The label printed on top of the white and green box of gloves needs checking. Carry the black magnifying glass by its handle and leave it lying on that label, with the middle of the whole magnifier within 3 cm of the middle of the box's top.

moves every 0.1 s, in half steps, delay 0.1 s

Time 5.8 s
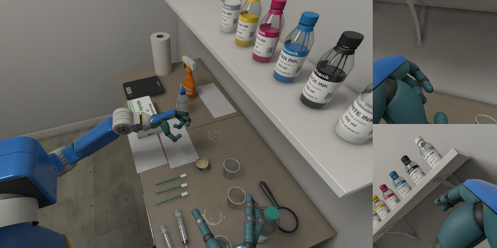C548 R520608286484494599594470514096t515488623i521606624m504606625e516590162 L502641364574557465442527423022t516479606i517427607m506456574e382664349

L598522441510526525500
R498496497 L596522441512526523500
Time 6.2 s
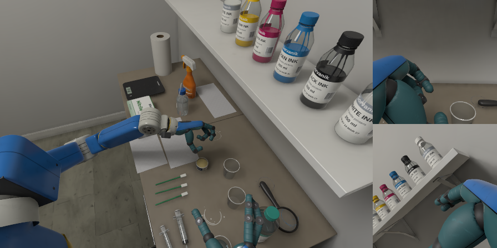C548 R520608286484494599594470514096t515488623i521606624m504606625e516590162 L522647352556571457425521437023t516479606i517427607m506456574e402658359

L595522434511524522500
L595524434510522520500
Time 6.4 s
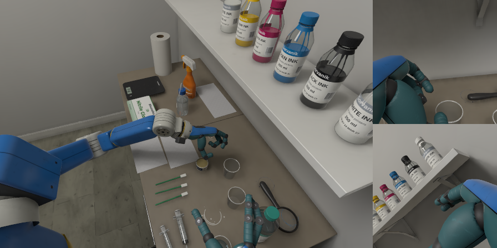C548 R520608286484494599594470514096t515488623i521606624m504606625e516590162 L531649346546577456418517445023t516479606i517427607m506456574e414654360

L590524437508520519500
L584522439507518517500
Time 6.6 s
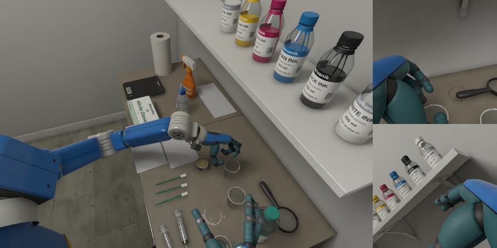C548 R520608286484494599594470514096t515488623i521606624m504606625e516590162 L540652340536582456413512452023t516479606i517427607m506456574e426651359

L575518443505516514500
L564516452505512511500
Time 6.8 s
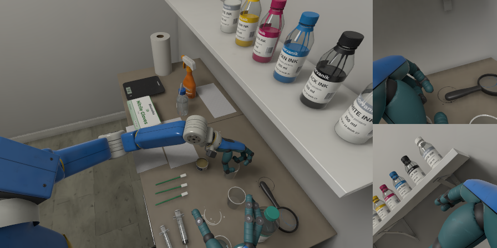C548 R520608286484494599594470514096t515488623i521606624m504606625e516590162 L549655334528585456409508458023t516479606i517427607m506456574e436648356

L551514461503510508500
L539510469504506505500
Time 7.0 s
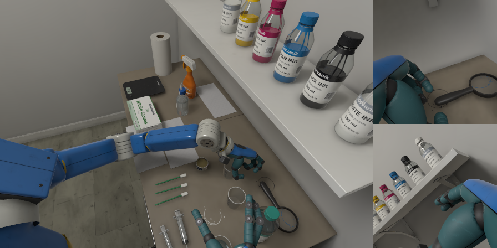C548 R520608286484494599594470514096t515488623i521606624m504606625e516590162 L555657329522587456407505463023t516479606i517427607m506456574e444646353

L526506478502504503500
hold
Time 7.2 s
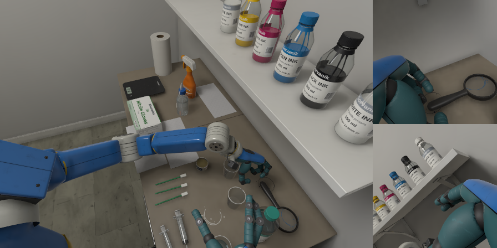C548 R520608286484494599594470514096t515488623i521606624m504606625e516590162 L560659326519588456406503465023t516479606i517427607m506456574e449644350

hold
hold
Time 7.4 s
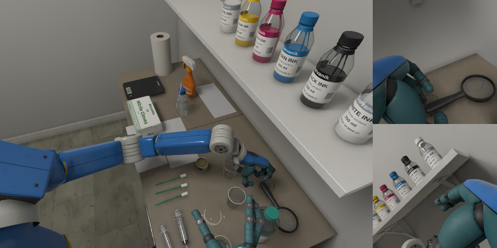C548 R520608286484494599594470514096t515488623i521606624m504606625e516590162 L561660324518588457406502466023t516479606i517427607m506456574e451644349

hold
hold
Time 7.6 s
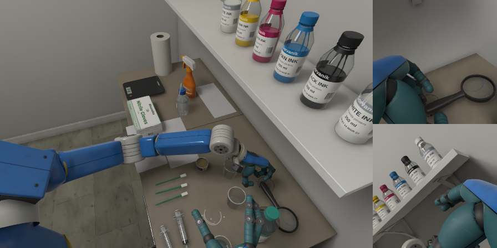C548 R520608286484494598594470514096t515488623i521606624m504606625e516590162 L561659325518588457406502466023t516479606i517427607m506456574e451644349

L497494500
hold
L496494501
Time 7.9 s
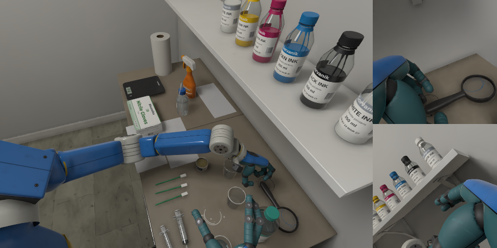C548 R520608286484494599594470514096t515488623i521606624m504606625e516590162 L561659325518588457406502466023t516479606i517427607m506456574e451644349

hold
hold
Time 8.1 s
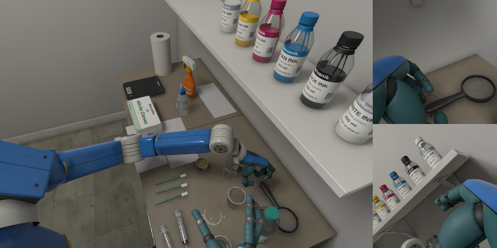C548 R520608286484494599594470514096t515488623i521606624m504606625e516590162 L561659325518588457406503466023t516479606i517427607m506456574e451644349

hold
L512510496
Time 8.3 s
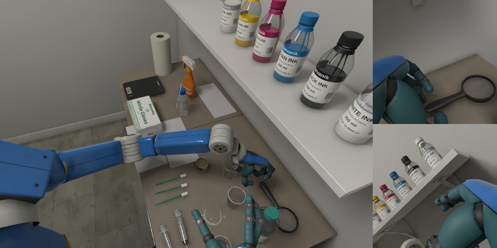C548 R520608286484494599594470514096t515488623i521606624m504606625e516590162 L561659325518588457406502466023t516479606i517427607m506456574e450644350

L528524495
L542538490
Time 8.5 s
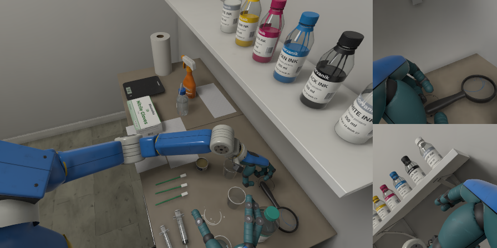C548 R520608286484494599594470514096t515488623i521606624m504606625e516590162 L563661324518588457406502466023t516479606i517427607m506456574e451644349

L549546489
L549550489
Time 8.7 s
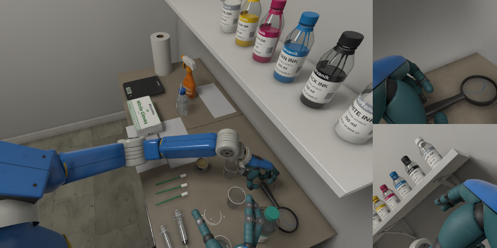C548 R520608286484494599594470514096t515488623i521606624m504606625e516590162 L567665324518588456406502466023t516479606i517427607m506456574e454643346

L545550490
L536548491
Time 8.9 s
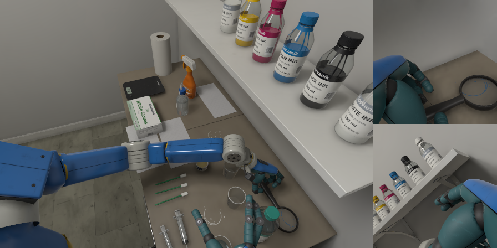C548 R520608286484494599594470514096t515488623i521606624m504606625e516590162 L572670323517588456406502466023t516479606i517427607m506456574e458643342

L530546493
L521542495
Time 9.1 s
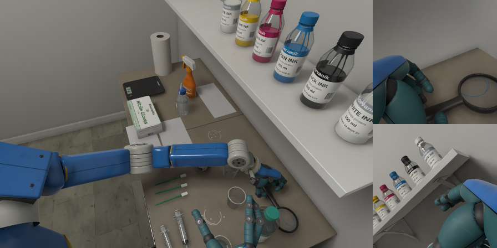C548 R520608286484494599594470514096t515488623i521606624m504606625e516590162 L576676322517588456406502466023t516479606i517427607m506456574e461642339

L515538497
L507534500
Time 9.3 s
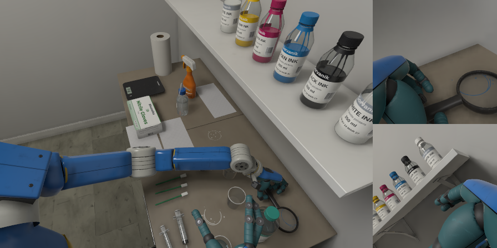C548 R520608286484494599594470514096t515488623i521606624m504606625e516590162 L579680321518588457406502466023t516479606i517427607m506456574e463642336

L504526499
L500518500
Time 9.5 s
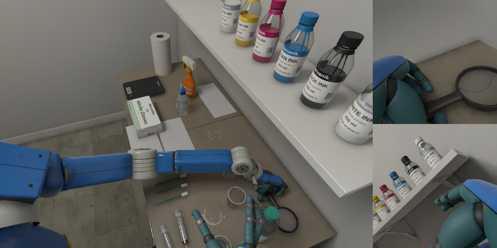C548 R520608286484494599594470514096t515488623i521606624m504606625e516590162 L579684321518588457406502466023t516479606i517427607m506456574e464642334

L500512500500502500500m500500501
L497512500
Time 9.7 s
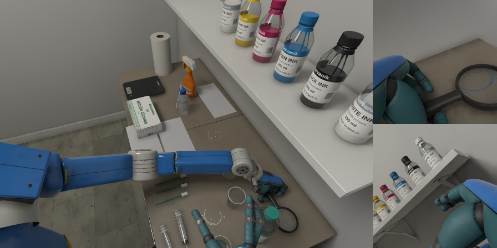C548 R520607286484494598594469514096t515488623i521606624m504606625e516590162 L580685321518588457406503466023t516479606i517427607m506457572e465642333

Lm500500503
hold
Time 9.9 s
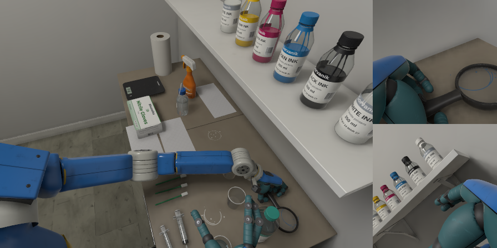C548 R519607286484494598594469514096t515488623i521606624m504606625e516590162 L580685321518588457406503467022t516479606i517427607m506457572e465642332

hold
Lm500499504
L497508500t501495500i500504500m500500503
L497504500
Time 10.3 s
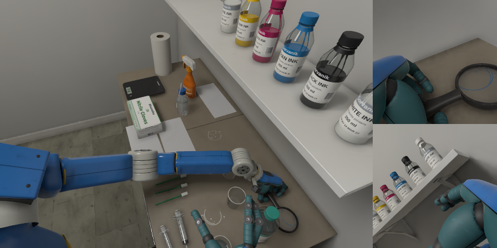C548 R519607286484494598594469514096t515488623i521606624m504606625e516590162 L580685321518589457406503467022t516479606i517427607m507457572e465642332

L497502500i501504500
Lt500498500i500504500
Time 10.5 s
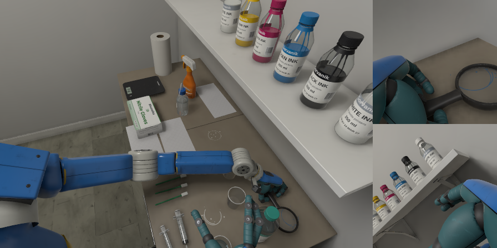C548 R520608286484494598594469514096t515488623i521606624m504606625e516590162 L580685321518589457406503467017t517475606i517431607m507457572e465642332

Li500504500
Lt500498500i500504500
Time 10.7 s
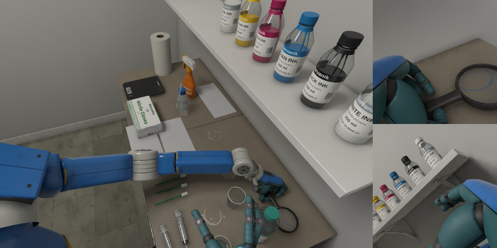C548 R520608286484494598594470514096t515488623i521606624m504606625e516590162 L580685321518589457406503467014t517474606i517433607m507457572e465642332

R498498501 Lt500497500i500504500
Lt501497500i501504500
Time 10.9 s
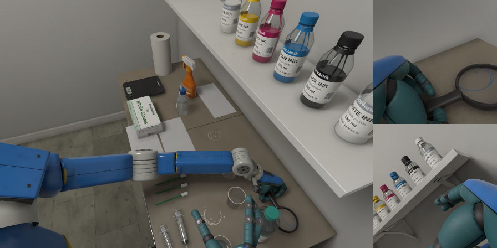C548 R520607286484494598594469514096t515488623i521606624m504606625e516590162 L580685321518588457406503467012t517473606i518435607m507457573e465642332

Lt500502500i500504501
Lt500502500i500504501
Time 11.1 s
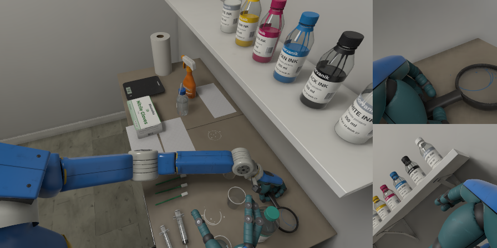C548 R520608286484494598594469514096t515488623i521606624m504606625e516590162 L580685321518588457406503467010t517472606i518438607m507457573e465642332

Li501505500
Li501505500
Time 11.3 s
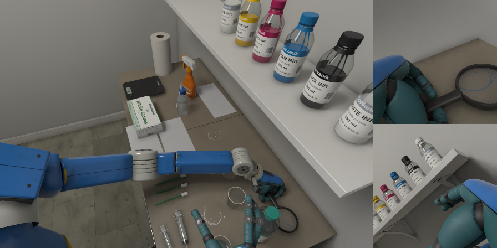C548 R520608286484494598594469514096t515488623i521606624m504606625e516590162 L580685321518588457406503467010t517474606i518440608m507457573e465642332

Li500501499
Lt500495498i500504497m500499501
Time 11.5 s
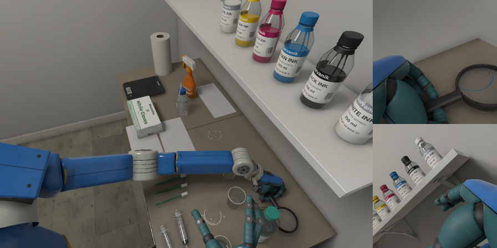C548 R520608286484494598594469514096t515488623i521606624m504606625e516590162 L580685321518588457406503467009t517474606i519442608m507457573e465642332

Lt501489496i502509494m500499498
Lt502484494i503513492m500500497
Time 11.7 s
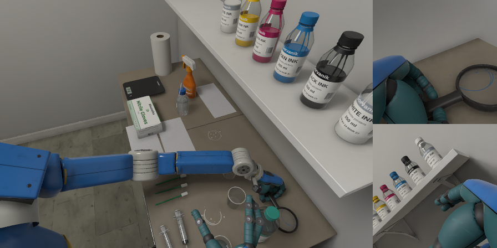C548 R520608286484494598594470514096t515488623i521606624m504606625e516590162 L580685321518588457406503467008t517472606i518442608m507457572e465642332

Lt501486493i503514491m500500497
L496502501i503515491m500500497
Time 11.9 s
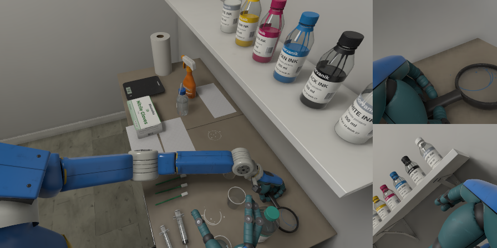C548 R520608286484494598594469514096t515488623i521606624m504606625e516590162 L580685321518588457406503467007t518471607i518441608m507457570e465642332

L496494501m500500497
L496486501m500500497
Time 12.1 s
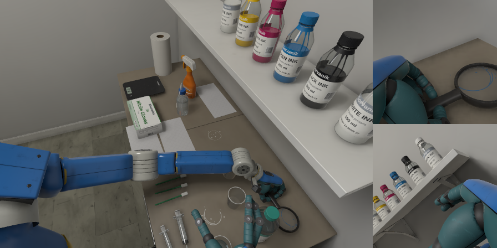C548 R520608286484494598594470514096t515488623i521606624m504606625e516590162 L580685321518588457406503467007t518470607i518441608m507456569e465642332

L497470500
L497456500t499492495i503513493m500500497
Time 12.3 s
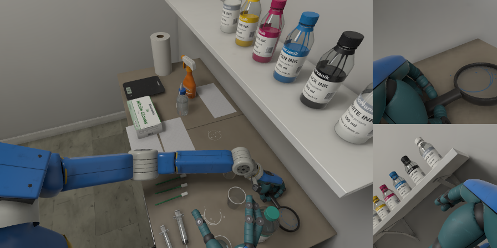C548 R520608286484494598594470514096t515488623i521606624m504606625e516590162 L580684321517588457406502467006t519470607i518441608m507456567e465642333

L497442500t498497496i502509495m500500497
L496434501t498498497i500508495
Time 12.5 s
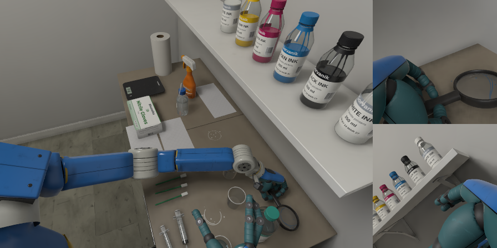C548 R520608286484494598594470514096t515488623i521606624m504606625e516590162 L580679321517588457406502467005t518469607i521441609m507456565e465641334

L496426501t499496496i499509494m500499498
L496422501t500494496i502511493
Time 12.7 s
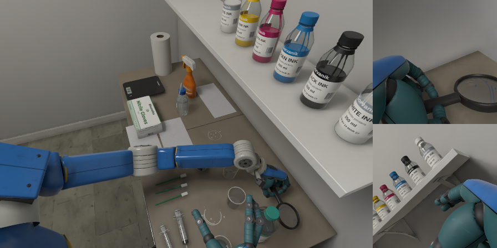C548 R520608286484494598594470514096t515488623i521606624m504606625e516590162 L580673321517588457406502467006t518469606i518441609m507456563e465639335

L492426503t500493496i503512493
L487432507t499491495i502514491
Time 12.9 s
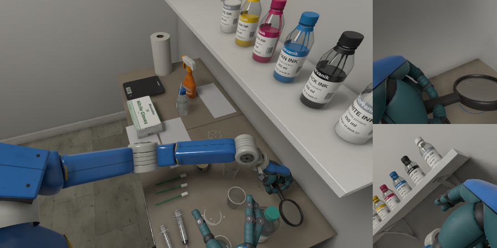C548 R520608286484494598594470514096t515488623i521606624m504606625e516590162 L580665321517588457406502467006t519469607i519441609m507455562e465637337

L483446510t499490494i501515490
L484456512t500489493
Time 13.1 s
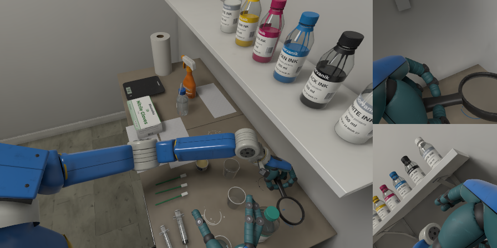C548 R520608286484494598594470514096t515488623i521606624m504606625e516590162 L579659322517588457406502467005t517469607i526442609m507455562e465636338

L487476507t502489493
L494488502i501516489
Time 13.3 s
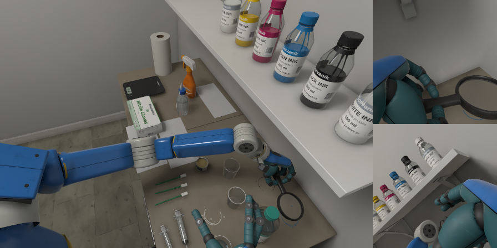C548 R520608286484494598594470514096t515488623i521606624m504606625e516590162 L577656323517588457406502467006t517468607i519441609m507455562e465635340

L496496501
hold
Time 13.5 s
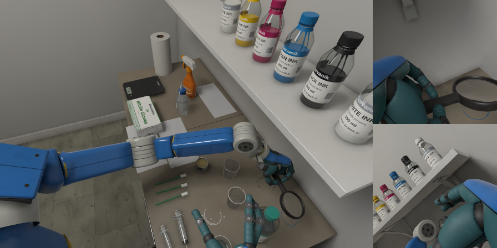C548 R520608286484494599594470514096t515488623i521606624m504606625e516590162 L577655323517588457406502467006t518468607i518440609m507455562e464634341

hold
L481492511499498498500e487502517
L463486524499496498500
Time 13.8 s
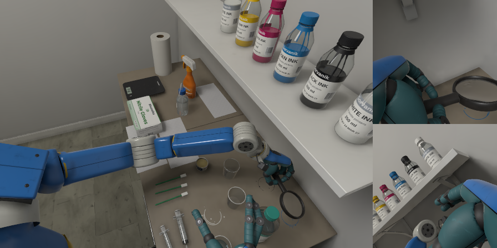C548 R520608286484494599594470514096t515488623i521606624m504606625e516590162 L577655323517588457406502467006t518468607i518440609m507455562e464634341

L443482541500494500500
L432478549500494500500
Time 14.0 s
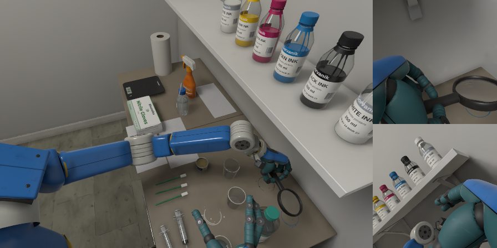C548 R520608286484494598594470514096t515488623i521606624m504606625e516590162 L574654325518588457406503466006t518468607i518440609m507455562e461635344

L419478558500492500500
L411478562498490501500
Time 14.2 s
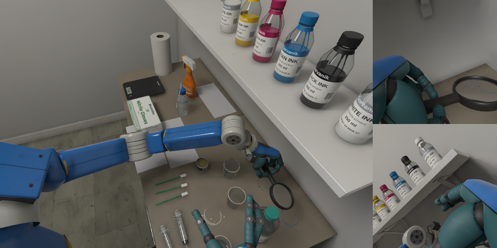C548 R520608286484494598594470514096t515488623i521606624m504606625e516590162 L568653330519588458407503463006t518468607i518440609m507455562e456637349

L406480565498490501500
L405484566500490500500
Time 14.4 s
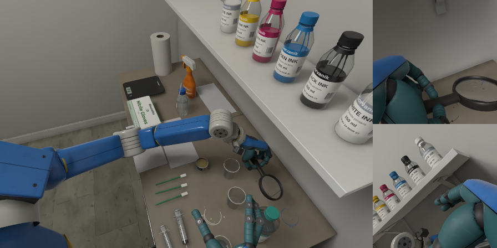C548 R520608286484494598594470514096t515488623i521606624m504606625e516590162 L559651337521588458408503460006t518468607i518440609m507455562e449639354

L404490569500488500500
L406492568498486501500
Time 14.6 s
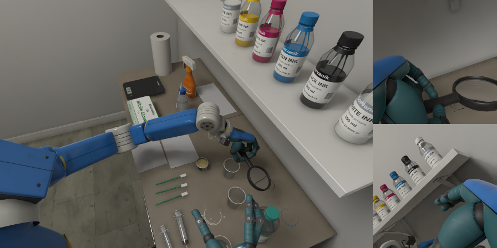C548 R520608286484494598594470514096t515488623i521606624m504606625e516590162 L550649344523588459410503457006t518468607i518440609m507455562e440641359

L404494569498486501500
L403496567500486500500
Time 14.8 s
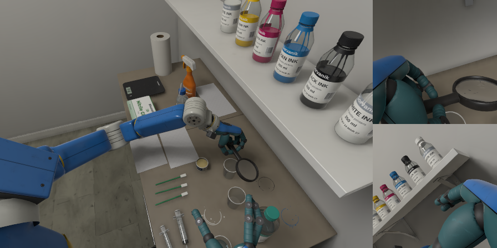C548 R520608286484494598594470514096t515488623i521606624m504606625e516590162 L541649351525588460412503452006t518468607i518440609m507455562e431642363

L405498566500486500500
L405496566500486500500
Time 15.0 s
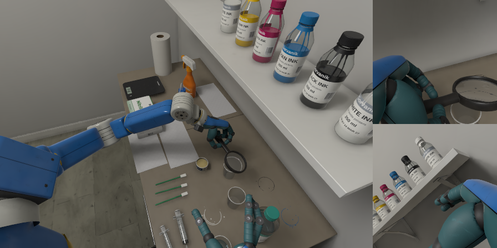C548 R520608286484494598594470514096t515488623i521606624m504606625e516590162 L532649358527588461415503448006t518468607i518440609m507455562e422643366

L406496565498486501500
L406496565498486501500
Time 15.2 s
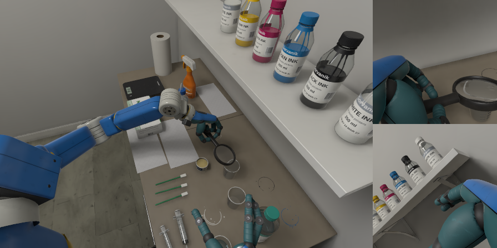C548 R520608286484494598594470514096t515488623i521606624m504606625e516590162 L522649365529588463417503444006t518468607i518440609m507455562e412643368

L406498565500486500500
L405496566500486500500
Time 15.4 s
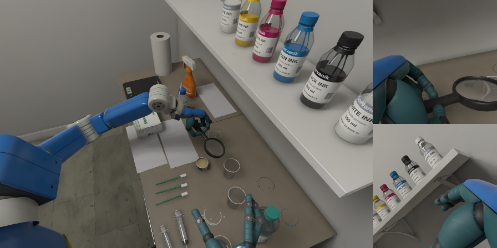C548 R520608286484494598594470514096t515488623i521606624m504606625e516590162 L513649372530588464420503440006t518468607i518440609m507455562e403643369

L406496565500486500500
L406496565500486500500
